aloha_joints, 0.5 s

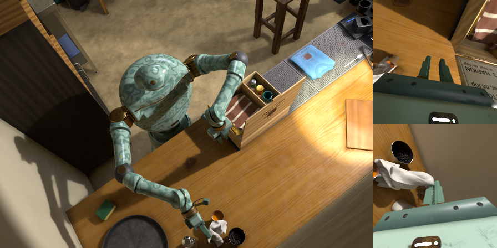R joints 113 31 -96 64 -132 55 -53, 813 -246 230, 82 2 -57, 56 -11 82, 2. L joints 143 24 -109 97 -94 97 -142, 519 89 249, 18 0 -98, 0 100 0, 22. Torso joints 218. Base. Camera 1007 -249 1650, -43 16 -89, 60 79 -15
[2.487, 0.412, -1.904, 1.700, -1.648, 1.694, -2.478, 0.20, 1.979, 0.547, -1.673, 1.117, -2.309, 0.967, -0.932, 0.02, 0.218, 0.000, 0.000, 0.000]

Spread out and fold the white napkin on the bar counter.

[2.488, 0.412, -1.904, 1.700, -1.648, 1.695, -2.478, 0.20, 1.989, 0.555, -1.675, 1.132, -2.324, 0.966, -0.928, 0.00, 0.218, 0.000, 0.000, 0.000]
